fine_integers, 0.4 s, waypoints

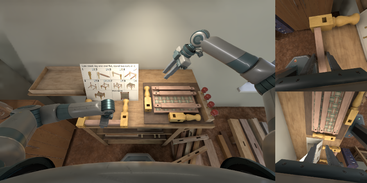R 623 -179 285, 0 42 -91, -100 0 0, 38. L 400 246 27, 0 34 -94, 100 0 0, 48. Base. Head 0 54. Camera 129 0 790, 58 0 -81, 0 -100 0
62338,-17885,28464,-19820,19786,4412,3777,39974,24583,2653,-20312,-20326,-3624,4849,0,0,0,10,9487

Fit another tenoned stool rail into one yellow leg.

62333,-17906,28469,-19819,19786,4412,3777,42071,18989,11492,-21273,-21593,-893,4849,-3,0,5,7,9484
